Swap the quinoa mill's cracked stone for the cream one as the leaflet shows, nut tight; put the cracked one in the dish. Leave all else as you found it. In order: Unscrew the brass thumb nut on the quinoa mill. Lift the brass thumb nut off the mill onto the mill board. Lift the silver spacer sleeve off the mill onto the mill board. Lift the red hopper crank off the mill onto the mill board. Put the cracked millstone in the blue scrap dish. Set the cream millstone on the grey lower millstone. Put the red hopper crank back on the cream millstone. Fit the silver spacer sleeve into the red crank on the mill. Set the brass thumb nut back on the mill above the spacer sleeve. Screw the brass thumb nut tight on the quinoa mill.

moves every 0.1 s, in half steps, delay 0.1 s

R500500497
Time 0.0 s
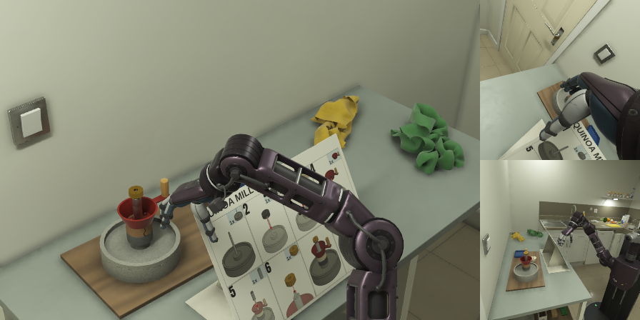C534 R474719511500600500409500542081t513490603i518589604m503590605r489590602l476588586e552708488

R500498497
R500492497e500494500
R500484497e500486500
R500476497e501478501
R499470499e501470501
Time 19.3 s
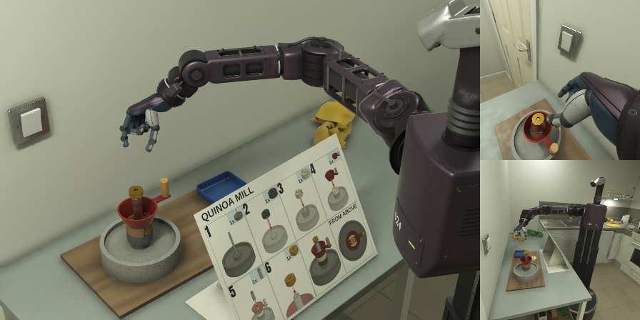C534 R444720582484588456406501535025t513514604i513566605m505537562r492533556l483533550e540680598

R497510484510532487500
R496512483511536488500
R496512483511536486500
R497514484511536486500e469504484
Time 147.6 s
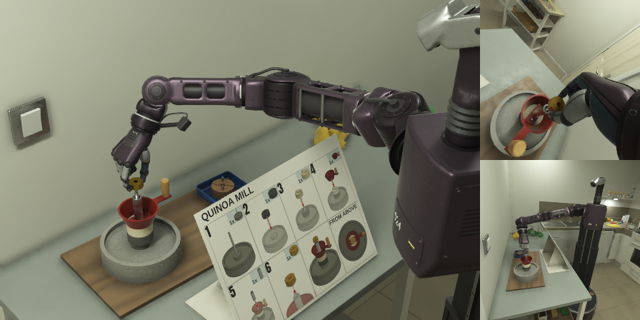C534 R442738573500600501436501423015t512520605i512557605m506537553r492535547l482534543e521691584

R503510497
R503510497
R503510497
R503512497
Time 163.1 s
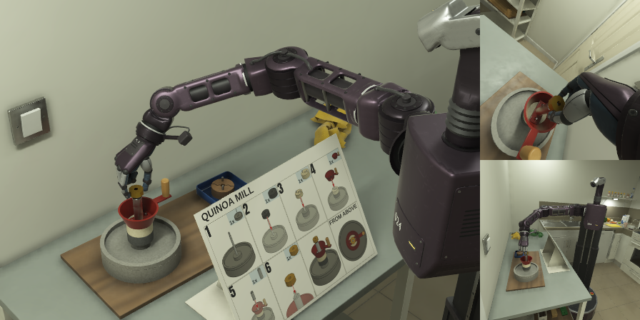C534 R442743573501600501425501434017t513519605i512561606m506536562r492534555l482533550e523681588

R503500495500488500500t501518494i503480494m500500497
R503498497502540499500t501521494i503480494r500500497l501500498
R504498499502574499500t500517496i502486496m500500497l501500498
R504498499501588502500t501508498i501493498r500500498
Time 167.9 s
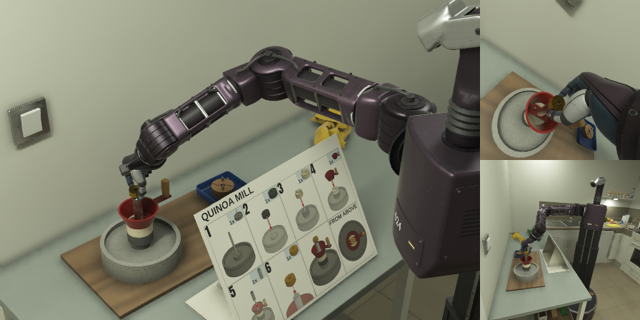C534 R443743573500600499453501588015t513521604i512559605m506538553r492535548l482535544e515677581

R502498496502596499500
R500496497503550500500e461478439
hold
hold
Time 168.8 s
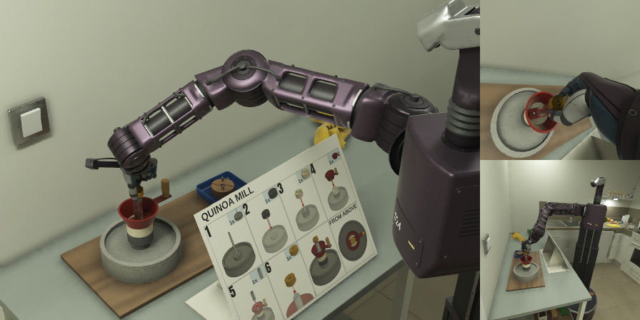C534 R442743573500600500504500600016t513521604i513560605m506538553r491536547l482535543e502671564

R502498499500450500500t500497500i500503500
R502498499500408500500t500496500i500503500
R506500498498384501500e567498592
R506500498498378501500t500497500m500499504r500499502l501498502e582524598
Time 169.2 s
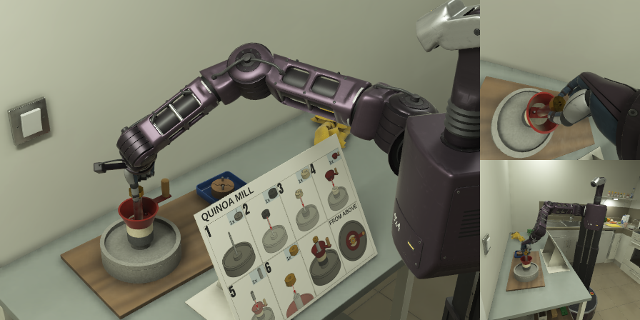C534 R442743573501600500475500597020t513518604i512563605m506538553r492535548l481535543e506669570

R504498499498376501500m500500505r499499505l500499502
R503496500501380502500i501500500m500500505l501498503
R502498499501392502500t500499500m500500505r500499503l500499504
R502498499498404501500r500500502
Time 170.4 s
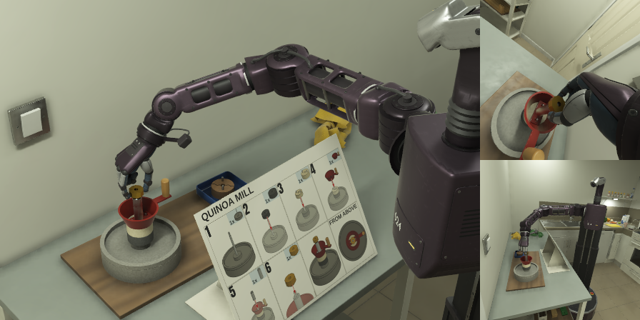C534 R443743573501600501421502439017t513519604i513561606m506536562r492534556l483532550e523681588

R502498496501494502500t501515496i502483495m500500497r500500497l500500498
R503498497503542500500t501520494i502482494
R504498499500578500500t501513497i501490497l501500498
R504498499498588501500t501509498i501493498m500500497r500500498l501500498
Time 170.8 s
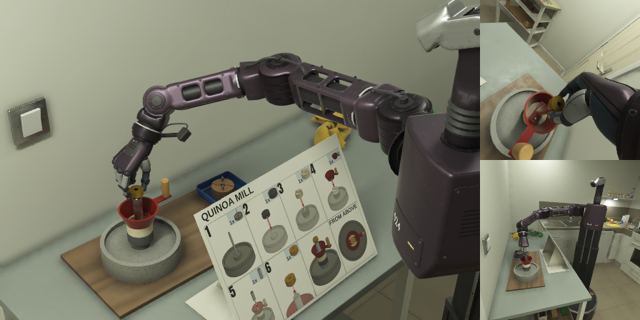C534 R442744573501600501428502431015t513519604i513558605m506537560r492534553l482533548e521682587

R503498497498584501500t501510498i502490498r500500498
R502498496500580500500t501512497i502486497m500500497r500500498l500500498
R503498495500580500500t502515497i502483496m500500497r500500498l500500498
R502498496500584500500t503517496i502482495r500500498
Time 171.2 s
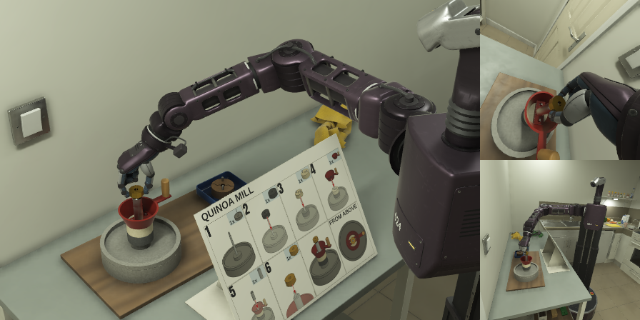C534 R443744573501600500402502481015t512520604i513559605m506537556r492533551l483533546e526677591

R502498496501590502500t504518495i503480494m500500498r500500498l500501498
R502498496501600502500m500501498r500501498
R502498496501612502500
R502498496500622500500l500501499e433502443
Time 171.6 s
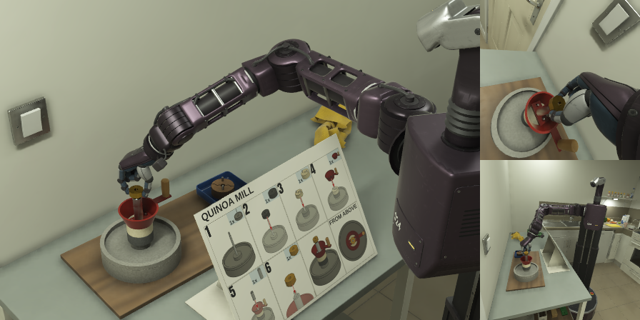C534 R442743573501600500408501540015t512521604i514559605m506537553r492534549l482533544e523677589

R502500496502624499500e422492427
R502502496500624497500r499501499e414470407
R503502495500620497500t502516496i501483495l500501500
R502496496502588499500t501506499i500493499r500501500
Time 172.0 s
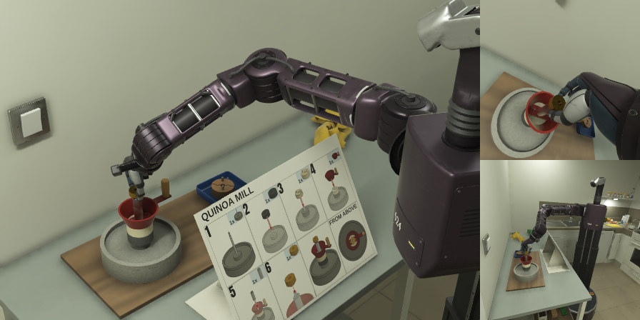C534 R443744573500600499466501594015t513521604i514559605m506538553r492535548l482534543e510676576

R502496496502540499500t500499500i501501500r501499501l500499500e468478448
R502496499500474500500t500497500i501502500l500499500
R504498499500420500500t501495500i501504500
R506500498499388498500e564494588
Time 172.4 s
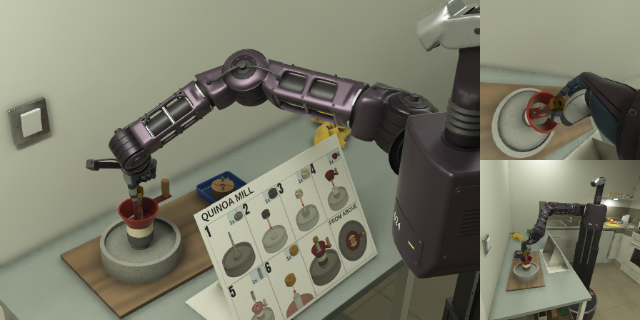C534 R442743573500600500496500600018t512519604i514561606m506538553r492534548l482534543e503670566

R506500495499380498500t500497500i500502500m500499502r500500501l500500501e578522596
R503498497500378500500i499500500m500500505r499500503l501499504
R503496500501378502500t500499500m500500505r499499503
R502498499501388502500i499500500m500500505r500499503e560516552
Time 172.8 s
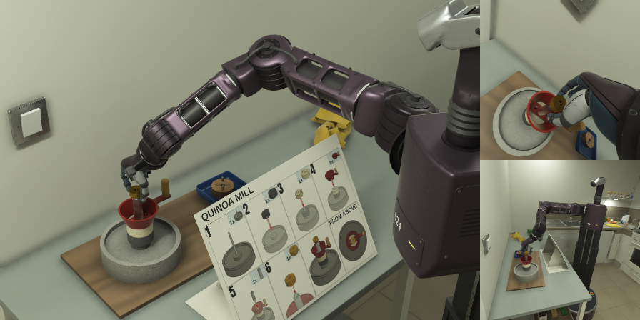C534 R442744572501600499427501568023t513515604i514564606m506537555r492534550l482534544e516671583

R502498499498400501500m499500505r500500504
R502498499498410501500l500500501
R500498500498418501500m500500502l500500501
R498498501500424500500l500500501
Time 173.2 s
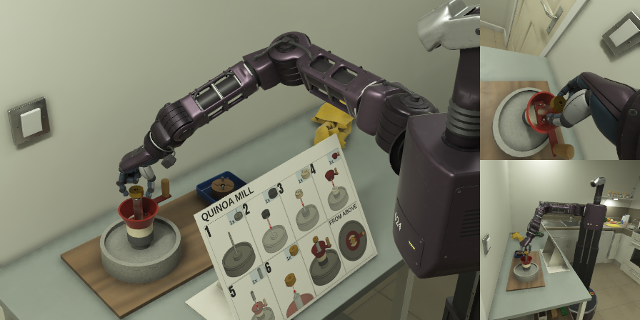C534 R443744572501600500400501505023t513515604i513564606m505537561r492533554l482533547e525673590

R498498501500428500500t500501500i500498500m500500501r500500501l500500502
R499496498500424500500t500505500i500494500l500500502e491544489
R502498499500414500500
R504500499498414501500t500504500i500495500
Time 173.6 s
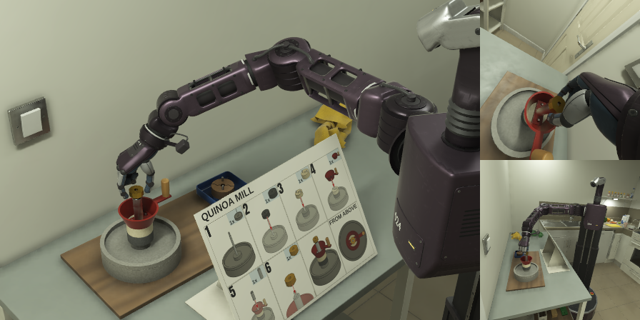C534 R442743573501600501411502455021t513516604i513562606m505537562r492533555l482533549e524678589

R502498496498440504500t500499500i500497499
R502498496500480503500t500507499i501489498m500500499r500500499l500500499
R503498497502530499500t500517496i502483495m500500497r500500497l500500498
R504498499502568499500t501523494i503480494l501500498
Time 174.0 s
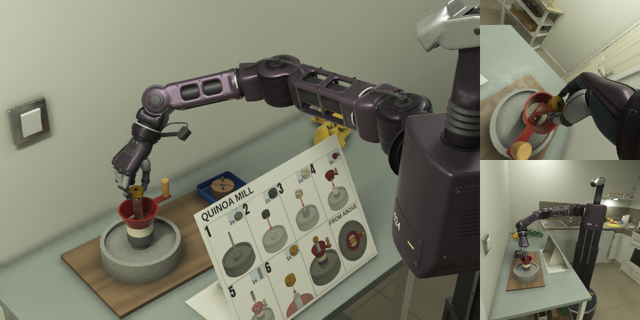C534 R442743573500600500435500424018t513517605i513559605m505537562r492533555l482533550e520683585

R504498499500586500500m500500497r500500497l501500498
R504498499500584503500t504521494i503479493m500500497l501500498
R503498497498580501500r500500498l500500498
R503498495500580500500m500500497r500500498l500500498
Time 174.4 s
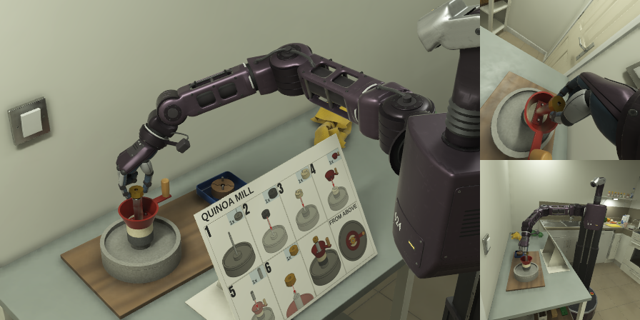C534 R442744573501600500406501465015t510520604i515558606m505537558r492533552l483533547e526679590

R503498495500584500500
R502498496501586502500t507520494m500500498r500500498l500501498
R502498496501594502500t507519494i500479493m500500498
R502498496502608499500t507518495i500480494m500500498r500501498e453502464
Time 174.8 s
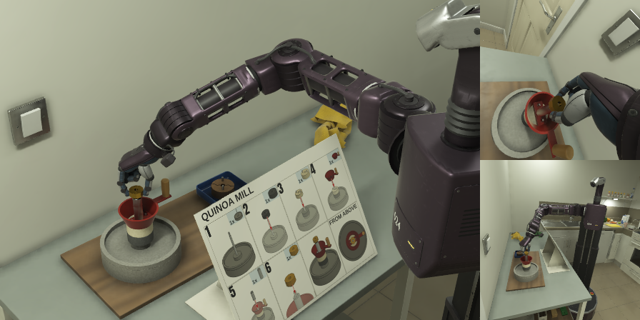C534 R442744573501600499402501520015t510521604i515558606m505537555r492533550l482533545e526677590

R502498496502618499500t506517495i501481494m500501498l500501499
R502500496502622499500t504515496i503484495e429498434
R503502495502624499500t503511497i502487497r499501499e418478415
R503502495502624496500t502509498i502489498
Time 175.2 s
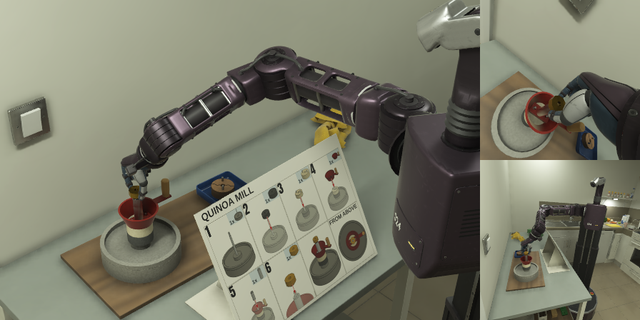C534 R442744573500600498442501582015t514520604i512558605m505538553r492534548l482535543e515678582

R502498496503598497500t502511497i502485496r500501499
R499494496503554500500t502518495i503479494r500501500e461472436
R500494497t502519495i503477493
Rr500501500
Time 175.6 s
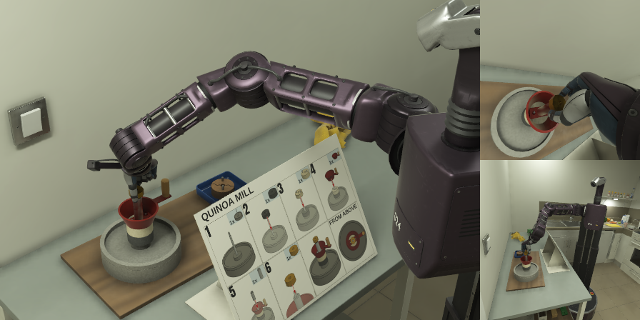C534 R442744573500600499503501600015t513521604i512559606m505538553r492535547l482535543e503672565

Ri504479493
Rt502513497i502486496
Rt500504499i500495499
R502496496500492500500t500499500i500501500
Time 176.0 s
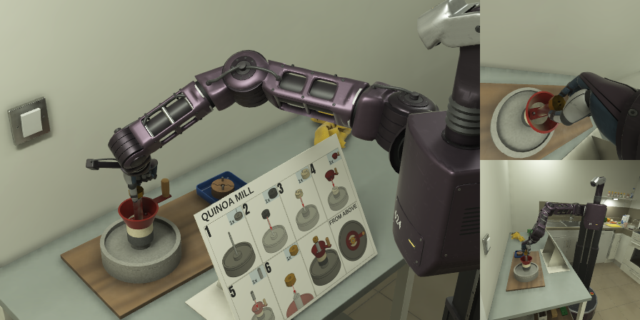C534 R443744573500600499505501600015t513521604i513559606m505538553r492536547l482535543e502671564

R500496497500454500500t500497500i500503500
R503498497500412500500t500495500i500504500
R506500498500386500500t500494500i501504499m500499504r500500501l500499501e565498589
R506500498500378500500t500496500i501502499m500500505r500498505l500498505e582524598
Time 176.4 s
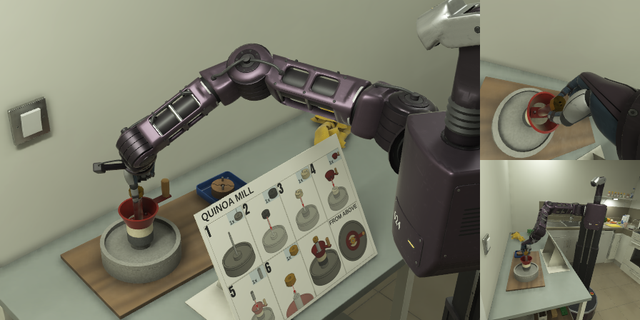C534 R442744573500600500476501597020t513518604i512563606m505538553r492536547l482535543e506669570

R503496500498376501500m500500505r500499504l500499504
R501496502498380501500i500499500m500500505
R502496499500390503500m500499504r500500502l500500501
R503498497500402503500m500499503l500500501
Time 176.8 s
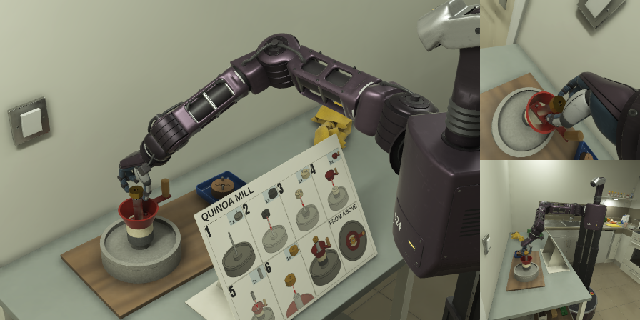C534 R442744573502600500412502548024t513514604i513565605m505537559r492535551l482533547e520672586

R502498499500412500500l500500501
R501498502500420500500m500500501r500500502l500500501
R500498503498426501500l501500501
R500498500500428503500t500503500i500497500r500499502l501500502e500538497
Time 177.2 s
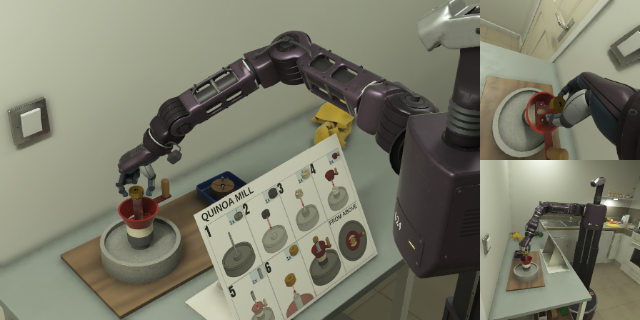C534 R443744572502600501401502489024t513514604i513564605m505536562r492534553l481533548e525673590

R502498499501420502500t500505500i500496500
R503498497500412500500i500496500e474554475
R502498496498416501500t500504500i500499500
R503500495498448501500t499500500
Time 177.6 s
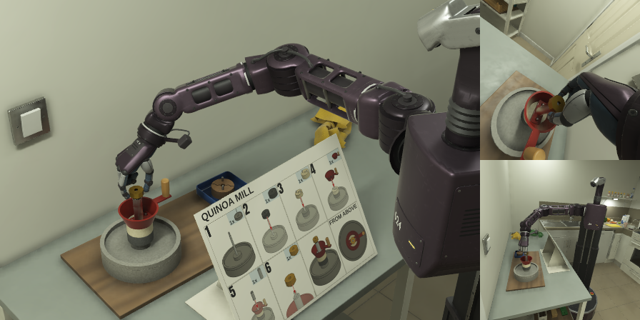C534 R442743573501600501420501440018t513518604i513561605m505536562r492534555l482533550e523681588

R502498496501490502500t500508499i501492499m500500499r500500499l500500499
R502498499502540499500t501516496i502484496m500500497r500500497l500500498
R503498500502574499500t501521494i502481494
R503498497500588500500t502519494m500500497l501500498
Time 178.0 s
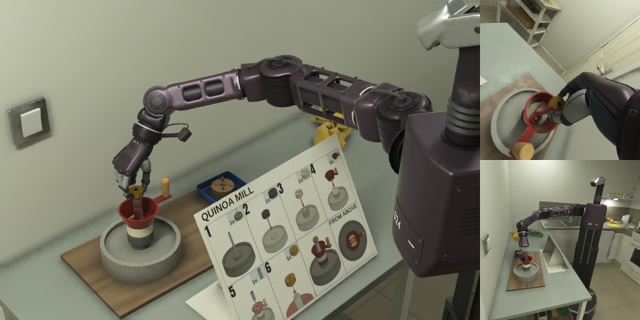C534 R442744573501600501428501430015t513520604i513558605m505536561r492534554l482533549e521683586

R503498497500584503500t502520494i502480494m500500497r500500498l501500498
R503498497500580503500i503480494r500500498
R503498497498580501500m500500497r500500498l500500498e504482505
R502498496500584500500
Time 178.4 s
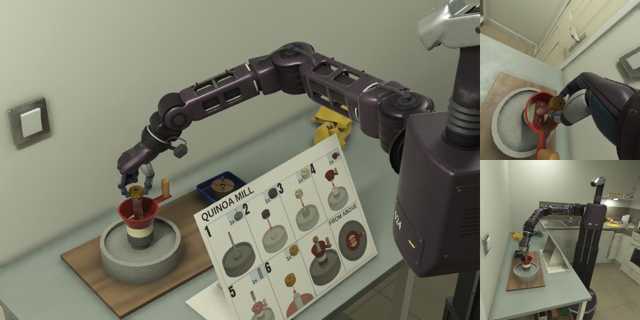C534 R443744573501600501402501480014t512521604i512558605m505537557r492533551l483533547e527679591

R500498497500586500500m500500498r500500498l500500498
R502498499500598500500
R502498499500612500500m500501498r500501498l500500498e450502461
R502498499501622502500
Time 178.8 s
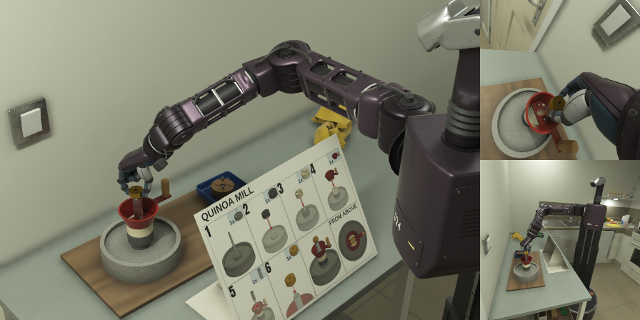C534 R442744573501600499407501538014t512521604i512559605m505537555r492533549l482533545e524678589

R503500497502624499500e425494430
R505502496500622497500e415476412
R505500496500622497500t503517495i503482495r499501499l500501500
R503496497502592499500t501508498i501492498
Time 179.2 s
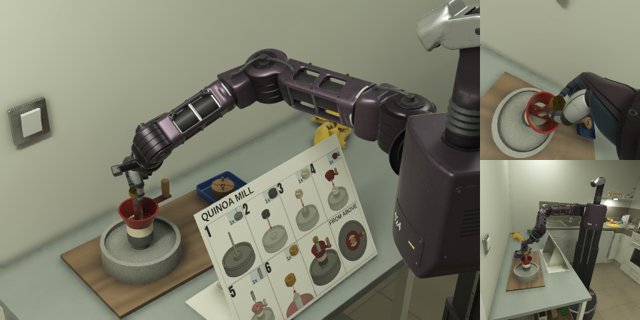C534 R442744573500600499464501593014t512521604i512558605m505538553r492534548l482533543e510676576

Rt499500500i500501500r500499500l500499500e466478445
R503496497500480500500t499497500i499502500r501499501l500499500
R504498499500424500500t500495500i499504500
R506500498500388500500i500503500e562488586
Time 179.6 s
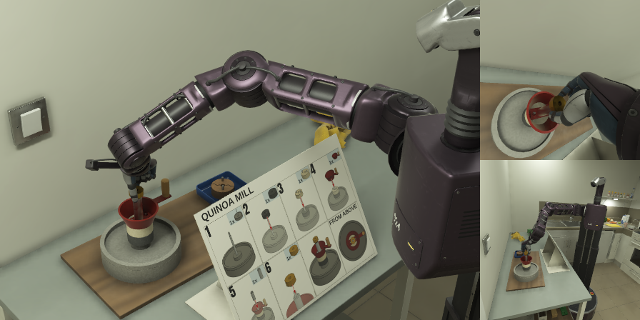C534 R442744573500600500498500600017t512520604i512561605m505538553r492534548l482533543e503670566

R505500496500378500500e574518594
R502498496500378500500t501498500i501500500m500499503r500500502l500500501
R502496499498378501500m500499506r499501504l500501503
R502496499498386501500m500499506r499500504l500500504
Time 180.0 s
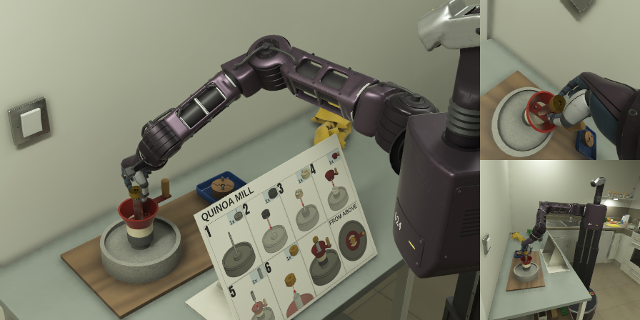C534 R443744573501600500428501570022t512516604i512564605m505537554r493534549l482533544e516671582

R502498499498398501500i500501500m500500505l500500502e546514537
R502498499498410501500m500500504r500500502l500500501
R500498500498418501500r500500502l500500501
R498496501500424503500
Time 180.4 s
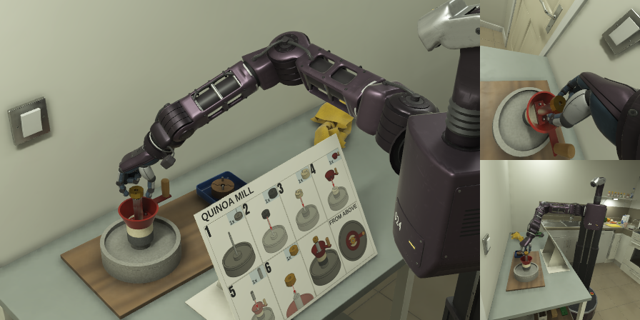C534 R443744572502600500400502506023t513515604i513564605m505536561r492534553l482533547e525673590

R498498501500428503500r500500502l500500501
R500496500501424502500t500505500i500495500l501500502e494544492
R500498497500414500500
R503500497500410500500i500495500
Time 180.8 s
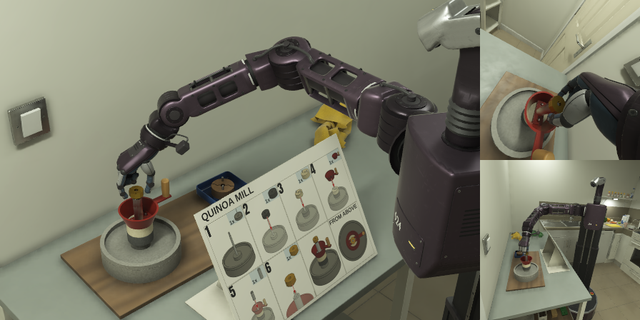C534 R442743573501600501410501457022t513516604i513563605m505536562r492534555l482533548e525677590

R502498496498436501500t500501500i500499500
R502498496498476501500t501506499i501493499r500500499
R503498497500526500500t501514497i502486497m500500498r500500497l500500498
R504498499503566500500t501520494i502481494m500500497
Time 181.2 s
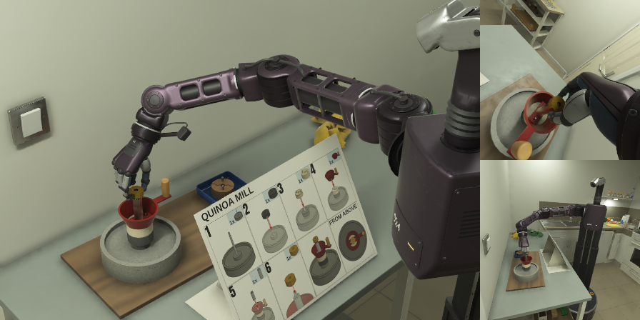C534 R442744573501600500436500424017t513518604i513559605m505536562r492534555l482533550e519683585

R504498499501586502500
R503498497500586503500t502520494i502480493m500500497r500500498l500500498
R503498497498582501500r500500498
R502498496500580500500t503519495m500500497r500500498l501501498
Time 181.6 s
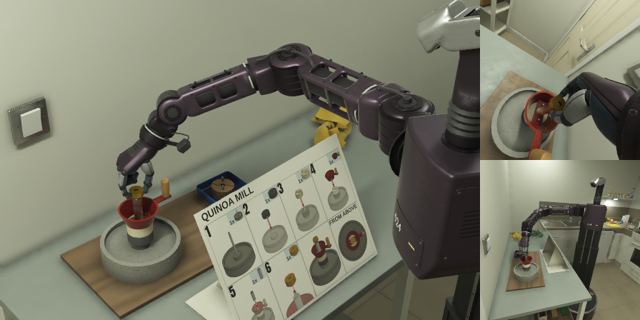C534 R443744573501600501407501463014t512521604i512558605m505536559r492534552l482533547e526679590

R502498496500582500500r500500498l501501498
R502498496500586500500
R503498497501594502500m500500498r500500498l500500498
R503498497501608502500
